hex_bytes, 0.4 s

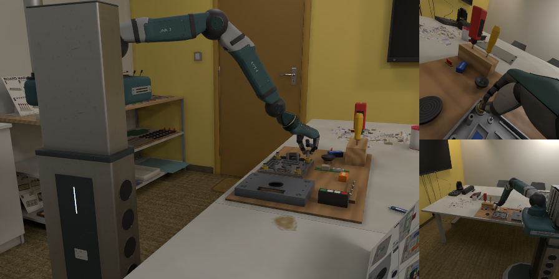R 374 352 1303, 14 93 33, 97 -5 -24, 2, tips 15 34 125, 16 58 126, 7 45 65. Base. Camera 416, 0 22 97, 100 1 0

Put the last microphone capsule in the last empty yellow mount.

7F47FF81B8157F0835FFF800800800800800800800800800800800800
